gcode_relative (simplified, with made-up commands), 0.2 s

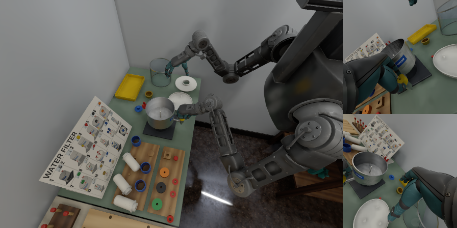R 508 -173 1033, 0 0 -100, 94 35 0, 96, tips 15 -12 123, 21 106 124, 4 106 125, -13 107 122. L 437 19 900, 14 0 -99, -99 1 -14, 14, tips 15 -27 124, 15 -68 125, 7 -43 73, -10 -40 65. Base. Camera 434 517 1638, 8 -56 -82, -98 -19 3

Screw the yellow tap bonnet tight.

T2 G91 G1 X0.7 Y0.0 Z-0.3 A-0.1 B0.4 C-22.0 S0.0
T2 M100 (thumb) 0.4 -1.5 -0.5
T2 M100 (index) 0.5 1.7 -0.5
T2 M100 (middle) 0.0 -0.1 -1.5
T2 M100 (ring) 0.0 0.0 -1.6
